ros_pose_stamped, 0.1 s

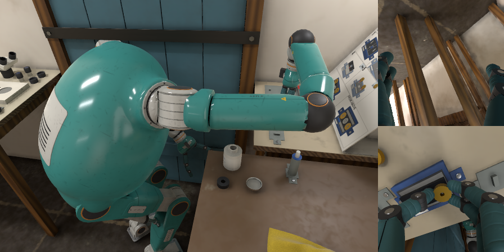R 548 -241 807, 1 1 -100, -93 -38 -1, 17, tips 0 -17 145, 12 17 146, -12 17 146. L 310 -29 458, 32 -62 -72, 92 2 40, 126, tips 0 75 145, 12 -74 147, -12 -74 147. Base. Camera -152 -727 1353, 39 67 -63, 84 -53 -5
right_pose: {position: {x: 0.5482, y: -0.2410, z: 0.8068}, orientation: {x: -0.830, y: 0.558, z: 0.000, w: 0.009}}
right_gripper: {position: 0.0168}
right_thumb: {thumb_x: 0.0000, thumb_y: -0.0172, thumb_z: 0.1454}
right_index: {index_x: 0.0115, index_y: 0.0166, index_z: 0.1462}
right_middle: {middle_x: -0.0115, middle_y: 0.0168, middle_z: 0.1464}
left_pose: {position: {x: 0.3099, y: -0.0293, z: 0.4577}, orientation: {x: 0.696, y: 0.613, z: -0.090, w: 0.364}}
left_gripper: {position: 0.1261}
left_thumb: {thumb_x: 0.0000, thumb_y: 0.0751, thumb_z: 0.1455}
left_index: {index_x: 0.0115, index_y: -0.0740, index_z: 0.1466}
left_middle: {middle_x: -0.0115, middle_y: -0.0740, middle_z: 0.1466}
base: {forward: 0.0000, left: 0.0000, turn_left: 0.000}

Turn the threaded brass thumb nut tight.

right_pose: {position: {x: 0.5478, y: -0.2415, z: 0.8078}, orientation: {x: -0.657, y: 0.754, z: 0.004, w: 0.007}}
right_gripper: {position: 0.0018}
right_thumb: {thumb_x: 0.0000, thumb_y: -0.0070, thumb_z: 0.1417}
right_index: {index_x: 0.0115, index_y: 0.0104, index_z: 0.1442}
right_middle: {middle_x: -0.0115, middle_y: 0.0087, middle_z: 0.1440}
left_pose: {position: {x: 0.3098, y: -0.0292, z: 0.4575}, orientation: {x: 0.696, y: 0.613, z: -0.090, w: 0.364}}
left_index: {index_x: 0.0115, index_y: -0.0741, index_z: 0.1465}
left_middle: {middle_x: -0.0115, middle_y: -0.0741, middle_z: 0.1465}
